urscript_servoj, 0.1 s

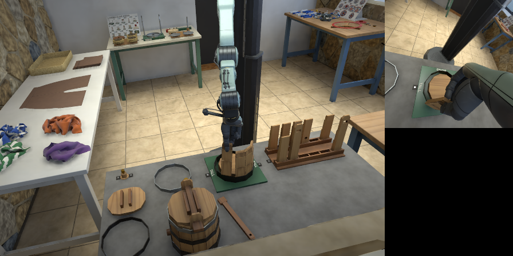R joints -31 42 47 5 -109 -165, 584 294 198, 27 8 -96, -92 -28 -29, 4, tips 16 24 149, 26 46 129, 7 48 129, -13 48 80. Torso joints 830. Base. Camera 1407 756 935, -65 -52 -56, -58 81 -8
servoj([-0.5390, 0.7269, 0.8234, 0.0881, -1.8952, -2.8836])
rq_move(245)
set_thumb([0.016, 0.024, 0.149])
set_index([0.026, 0.046, 0.129])
set_middle([0.007, 0.048, 0.129])
set_ring([-0.013, 0.048, 0.080])
set_torso([0.830])
set_base([0.000, 0.000, 0.0000])

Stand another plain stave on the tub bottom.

servoj([-0.5391, 0.7310, 0.8149, 0.0926, -1.8954, -2.8785])
rq_move(255)
set_thumb([0.013, 0.058, 0.139])
set_index([0.026, 0.038, 0.123])
set_middle([0.008, 0.042, 0.126])
